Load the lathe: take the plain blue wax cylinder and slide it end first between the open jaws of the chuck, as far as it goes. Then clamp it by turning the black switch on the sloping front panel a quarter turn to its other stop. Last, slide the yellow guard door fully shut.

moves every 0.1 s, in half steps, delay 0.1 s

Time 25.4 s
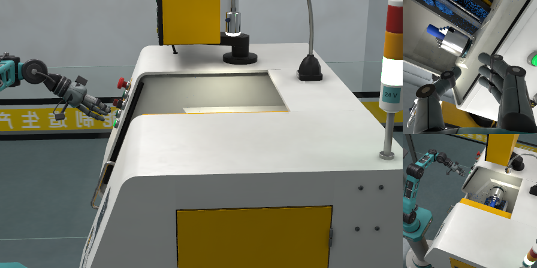C520 R425650710583556503467544583023t500480622i519518623m500519623r481518623

R491516387510518510500
R487514386514516511500
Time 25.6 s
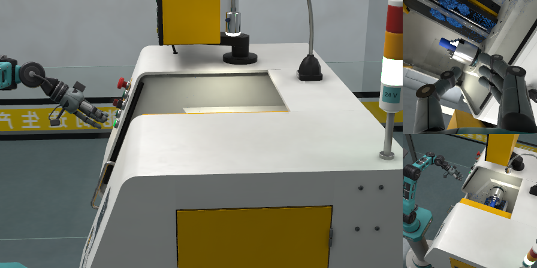C520 R425652698581559500471540587023t500480622i519518623m500519623r481518623

R486512382519516509500
R486510380523516508500
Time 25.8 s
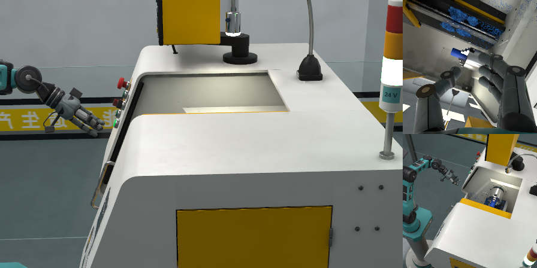C520 R423653685579562499475534591023t500480622i519518623m500519623r481518623

R487510378528518505500
R493514377528518501500
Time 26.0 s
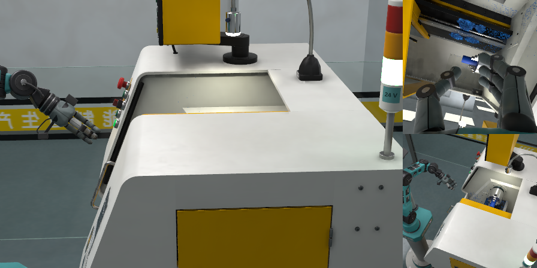C520 R422655672577563500479524595023t500480622i519518623m500519623r481518623

R499518376529518497500
R507522390527516495500
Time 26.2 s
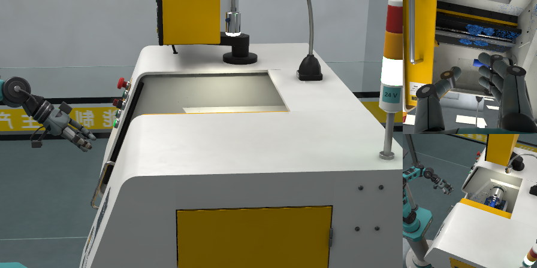C520 R421657659578563502486514598023t500480622i519518623m500519623r481518623

R513524403522512492500
R514522429512508490500
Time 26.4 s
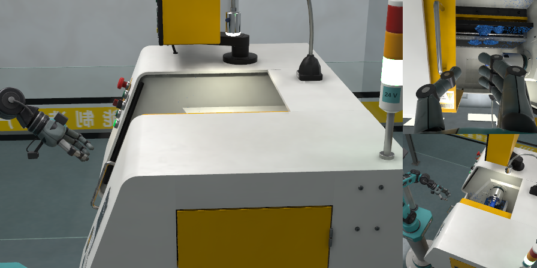C520 R422659648580560504492504600023t500480622i519518623m500519623r481518623

R512514453506504491500
R508508477
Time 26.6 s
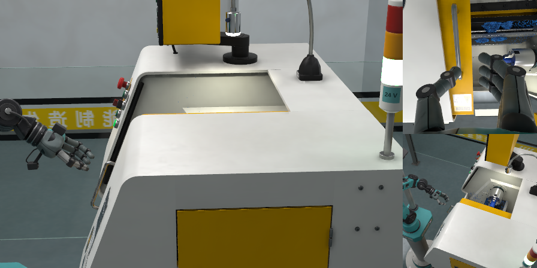C520 R424661641582557504494501600023t500480622i519518623m500519623r481518623

hold
hold
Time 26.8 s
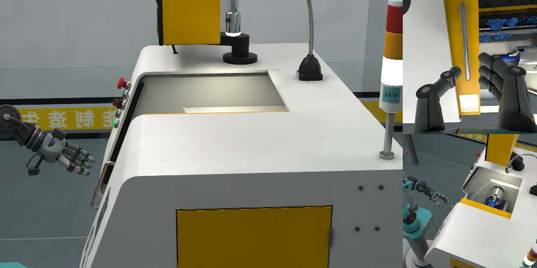C520 R424662639583556505494500600023t500480622i519518623m500519623r481518623

hold
R504504499
